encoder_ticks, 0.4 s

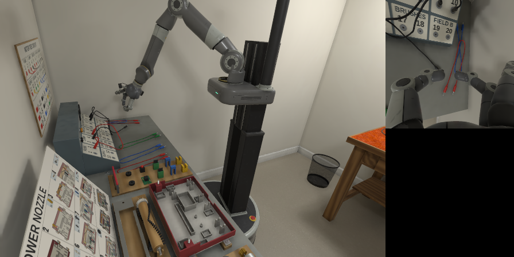R joints 30 46 4 111 6 -11 45, 645 -278 151, 50 -21 -84, 19 -92 34, 19, tips 0 -22 158, 30 124 158, 0 20 160, -30 125 157. Torso joints 919. Base. Camera 566 1036 609, -26 -87 -43, -96 26 6
2388,2568,2098,3308,2112,1928,2565,19,0,-22,158,30,124,158,0,20,160,-30,125,157,919,0,0,2048

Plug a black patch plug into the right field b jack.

2352,2629,2056,3185,2001,2157,2443,19,0,-22,158,30,125,157,0,21,160,-30,125,157,919,0,0,2048
